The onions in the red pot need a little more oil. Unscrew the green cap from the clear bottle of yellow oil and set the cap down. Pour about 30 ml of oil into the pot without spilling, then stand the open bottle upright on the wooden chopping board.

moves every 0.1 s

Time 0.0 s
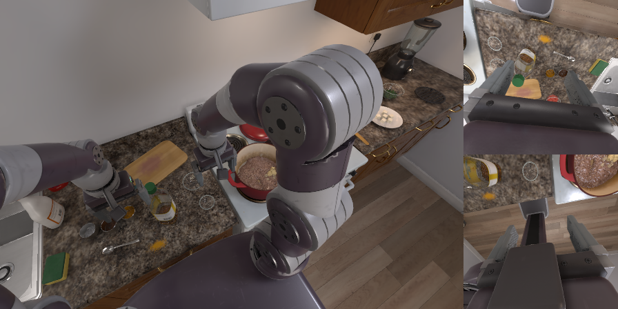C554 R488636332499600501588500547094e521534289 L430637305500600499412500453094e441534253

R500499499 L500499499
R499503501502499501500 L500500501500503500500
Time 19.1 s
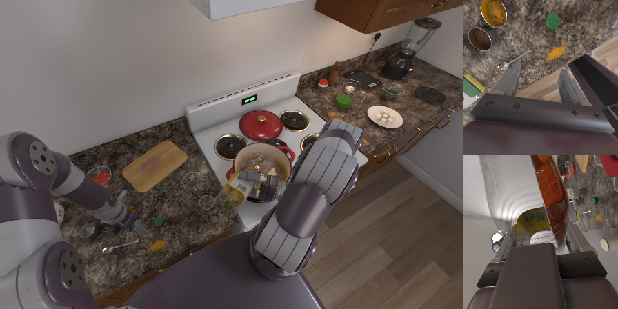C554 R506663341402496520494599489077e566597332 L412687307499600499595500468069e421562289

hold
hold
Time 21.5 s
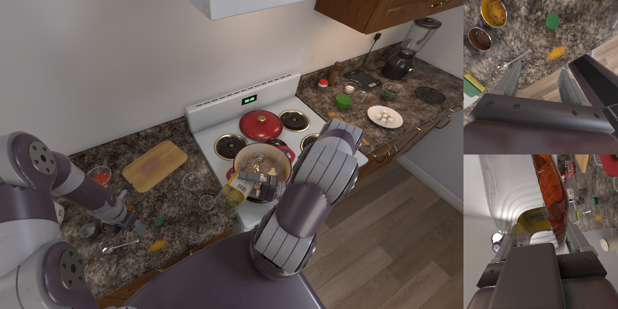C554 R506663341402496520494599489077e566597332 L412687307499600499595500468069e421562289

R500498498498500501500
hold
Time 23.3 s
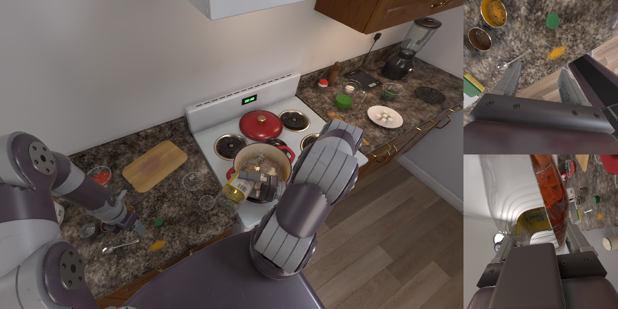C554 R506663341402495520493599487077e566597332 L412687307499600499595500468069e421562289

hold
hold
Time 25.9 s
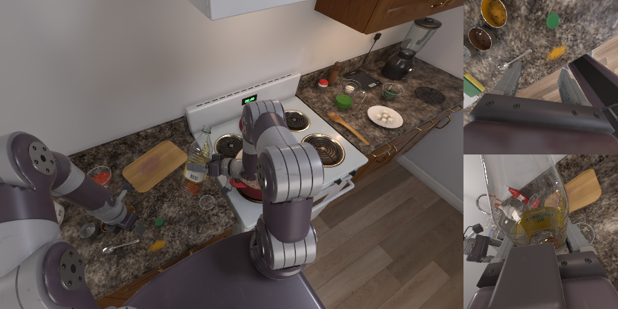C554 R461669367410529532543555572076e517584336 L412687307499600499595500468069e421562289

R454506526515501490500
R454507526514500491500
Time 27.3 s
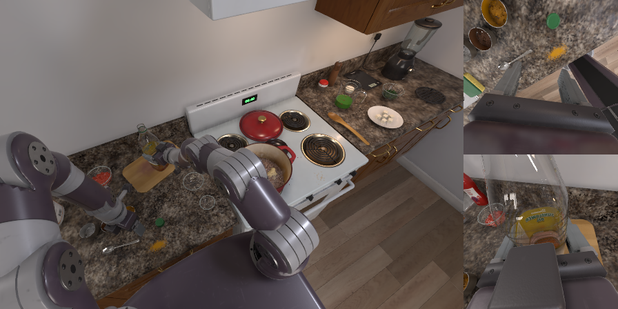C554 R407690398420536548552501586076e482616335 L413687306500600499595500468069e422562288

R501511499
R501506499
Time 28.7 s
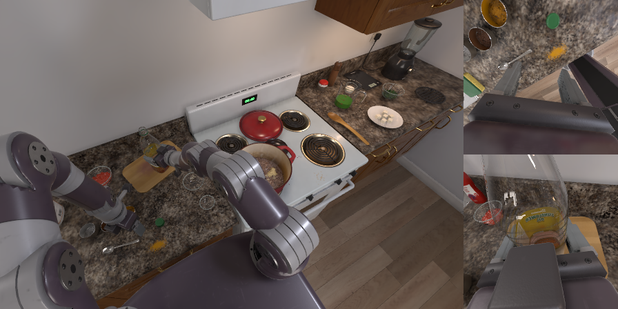C554 R407693398420535549552500585076e482620335 L413687307500600499595500468069e422562289

hold
hold
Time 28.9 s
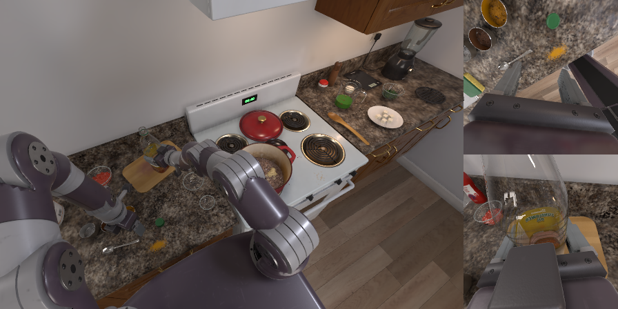C554 R407693398420535548552501585076e482620335 L413687307500600499595500468069e422562289

R501499499500500500518
hold
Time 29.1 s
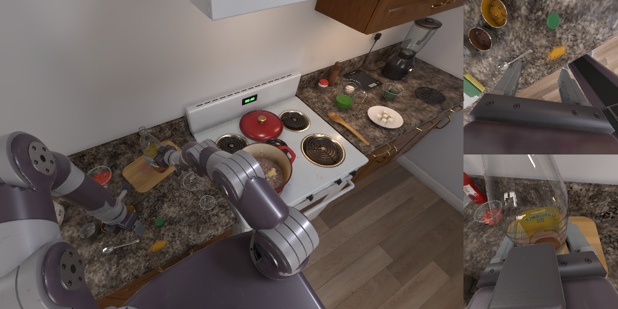C554 R407693398420535548552501585088e482620335 L413687307500600499595500468069e422562289

hold
hold
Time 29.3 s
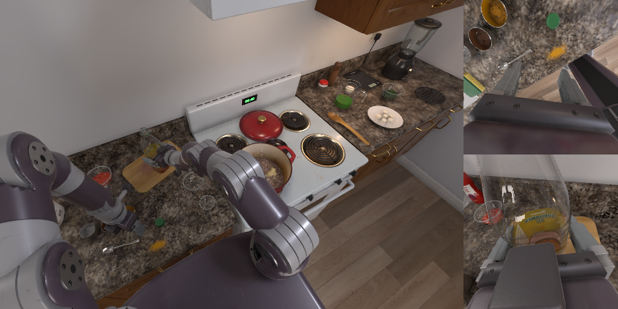C554 R407693398420535548552501585094e482620335 L413687307500600499595500468069e422562289

R502499498
R505498496
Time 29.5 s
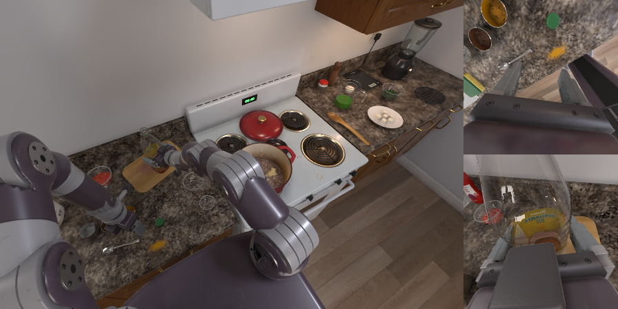C554 R407693398420535548552501585094e482620335 L413687307500600499595500468069e422562289

R510498493500500498500
R517496489499500497500
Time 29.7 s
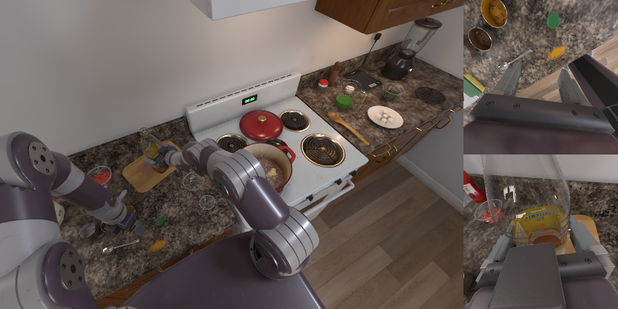C554 R409693397420536548552500585094e483618335 L413687307500600499595500468069e422562289

R521493486498501497500
R524491484497500496500
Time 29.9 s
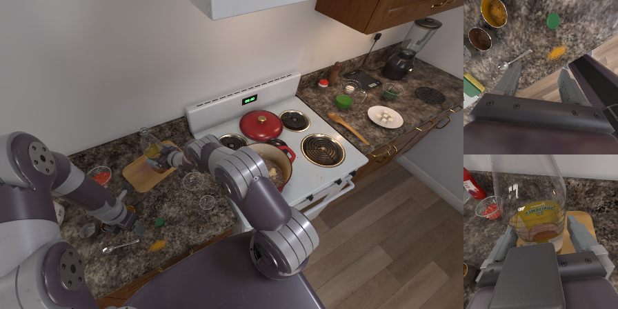C554 R413692394421538549553500585094e484613334 L413687307500600499595500468069e422562289

R524490484496500494500
R524488485494500490500
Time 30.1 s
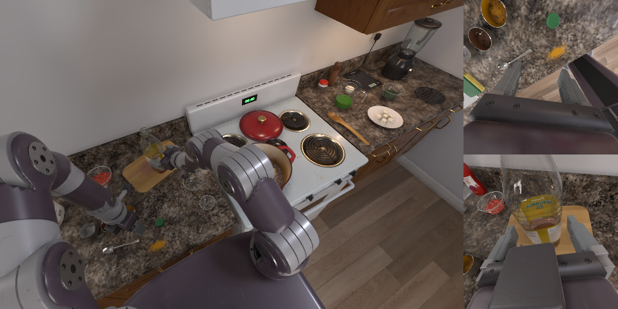C554 R418690391423543547553500585094e486606334 L413687307500600499595500468069e422562289

R523488486493500487500
R521487486492500486500
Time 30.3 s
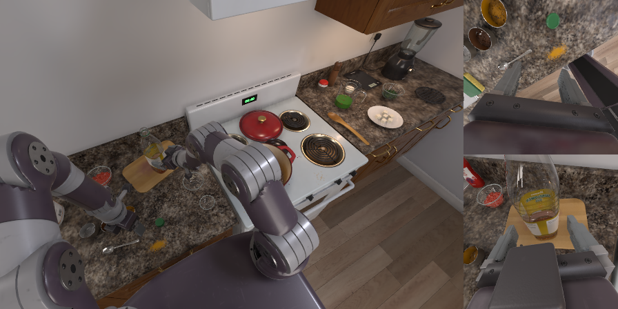C554 R423688388427552545553500585094e487598333 L413687307500600499595500468069e422562289

R520487487491500486500
R515489490493500489500
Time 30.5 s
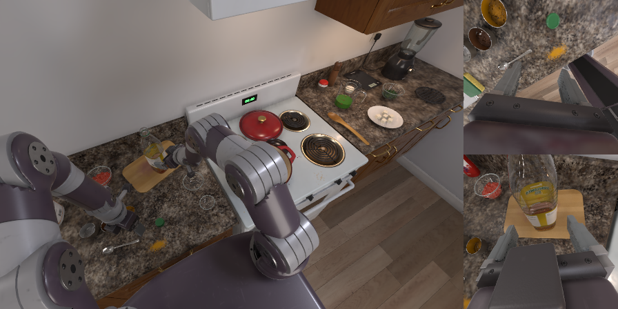C554 R427685386433561542553500585094e488591332 L413687307500600499595500468069e422562289

R510492493495500493500
R505496496498499496500
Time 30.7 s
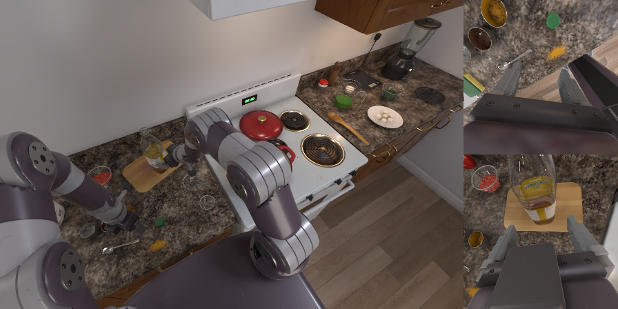C554 R429683385436566540553500585094e489587331 L413687307500600499595500468069e422562289

hold
hold
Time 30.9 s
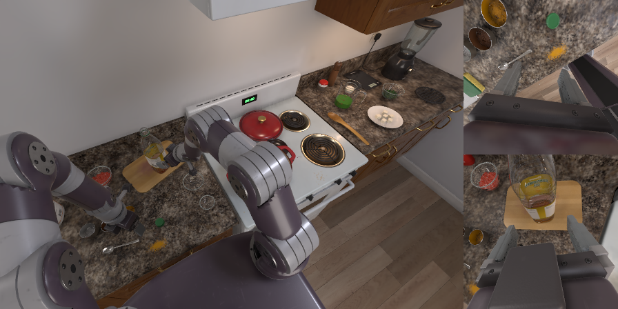C554 R429683384437567539552499585094e489586331 L413687307500600499595500468069e422562289

hold
hold
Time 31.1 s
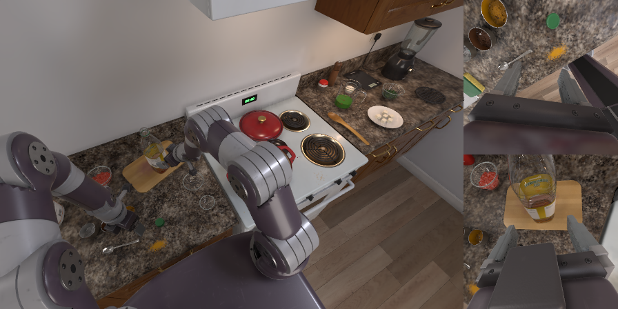C554 R429683384437567539552499585094e489586331 L413687307500600499595500468069e422562289

hold
R501499500
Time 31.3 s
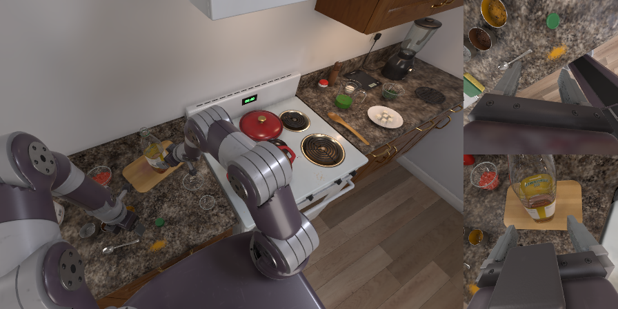C554 R429683384437567539552499585094e489586331 L413687307500600499595500468069e422562289

hold
hold
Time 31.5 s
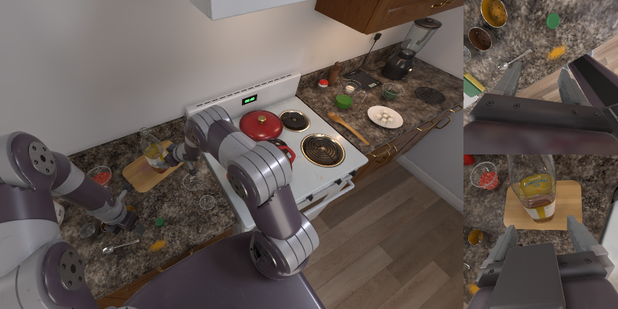C554 R429683385437567539552500585094e489586331 L413687307500600499595500468069e422562289

hold
hold
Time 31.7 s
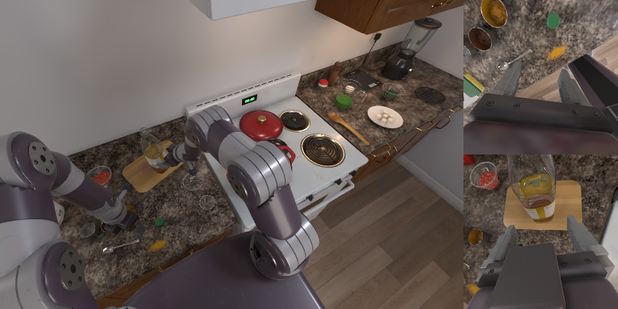C554 R429683385437567539552500585094e489586331 L413687307500600499595500468069e422562289

hold
hold
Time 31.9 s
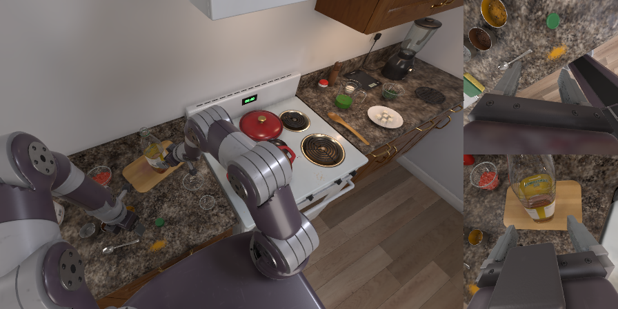C554 R429683385437567539552500585094e489586331 L413687307500600499595500468069e422562289

R501499499
hold
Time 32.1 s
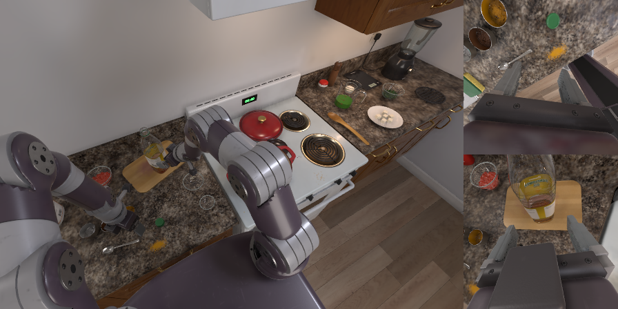C554 R429683385437567539552499585094e489586331 L413687307500600499595500468069e422562289

hold
hold
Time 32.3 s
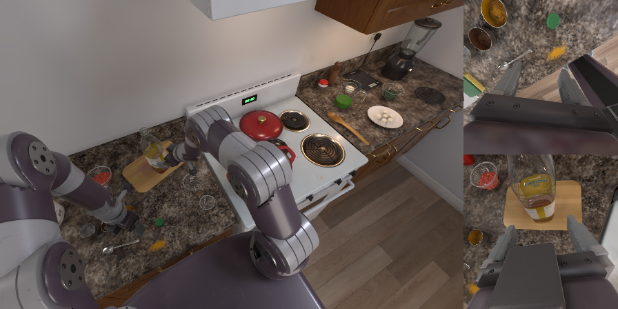C554 R429683385437567539552500585094e489586331 L413687307500600499595500468069e422562289

hold
hold
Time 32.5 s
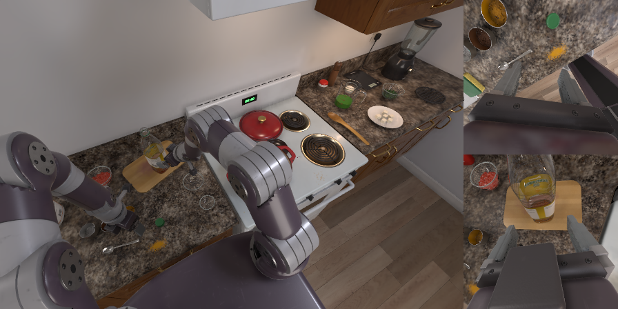C554 R429683385437567539552499585094e489586331 L413687307500600499595500468069e422562289

hold
hold
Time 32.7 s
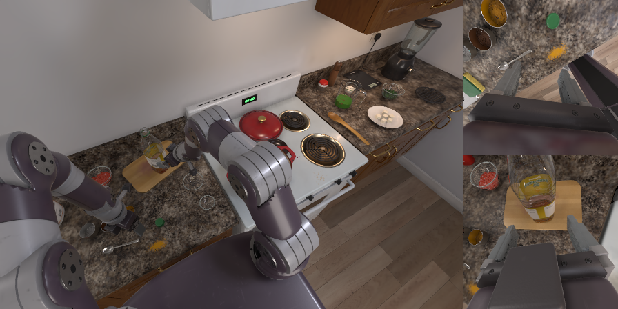C554 R429683385437567539552499585094e489586331 L413687307500600499595500468069e422562289

hold
hold
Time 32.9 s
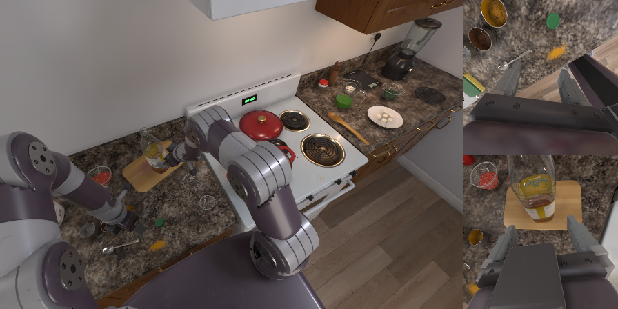C554 R429683385437567539552499585094e489586331 L413687307500600499595500468069e422562289

hold
hold
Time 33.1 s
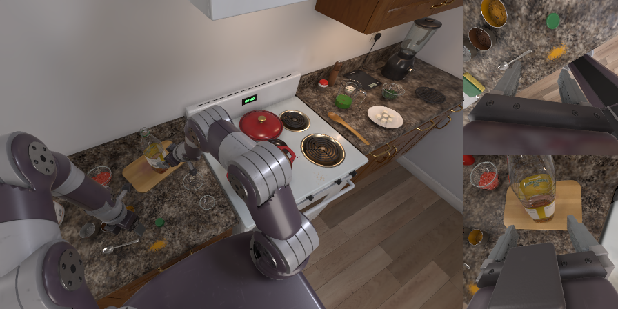C554 R429683385437567539552500585094e489586331 L413687307500600499595500468069e422562289

hold
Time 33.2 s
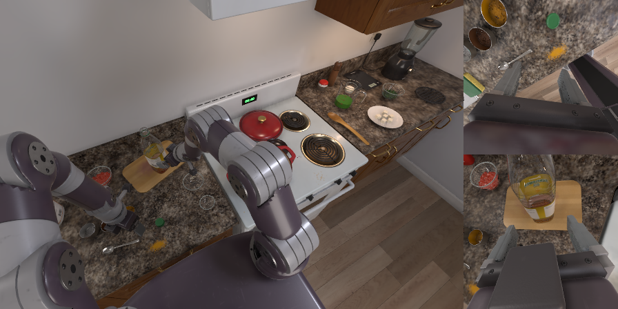C554 R429683385437567539552500585094e489586331 L413687307500600499595500468069e422562289

hold
hold
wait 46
done
